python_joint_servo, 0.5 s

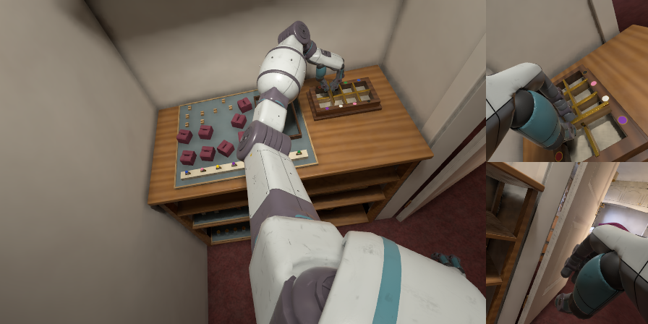R joints 1 28 -43 109 -72 -47 104, 428 -70 624, 56 13 -82, 83 -17 53, 30, tips 21 33 154, 30 83 155, 6 83 154. L joints 69 36 -16 50 76 -84 -69, 841 464 875, 0 -10 -99, -52 85 -9, 0, tips 22 -47 152, 30 -67 154, 7 -66 154. Torso joints 494. Base. Camera 61 249 1604, 38 40 -83, 51 -84 -18
right.servo_j([0.016, 0.480, -0.756, 1.906, -1.252, -0.816, 1.808])
right.gripper.move(0.030)
right.move_thumb(0.021, 0.033, 0.154)
right.move_index(0.030, 0.083, 0.155)
right.move_middle(0.006, 0.083, 0.154)
left.servo_j([1.205, 0.628, -0.283, 0.874, 1.334, -1.464, -1.205])
left.gripper.move(0.000)
left.move_thumb(0.022, -0.047, 0.152)
left.move_index(0.030, -0.067, 0.154)
left.move_middle(0.007, -0.066, 0.154)
torso.move(0.494)
base.move(0.000, 0.000, 0.000)

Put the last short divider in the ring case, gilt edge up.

left.servo_j([1.205, 0.624, -0.281, 0.864, 1.338, -1.467, -1.207])
left.move_thumb(0.024, -0.068, 0.144)
left.move_index(0.029, -0.053, 0.148)
left.move_middle(0.007, -0.058, 0.150)
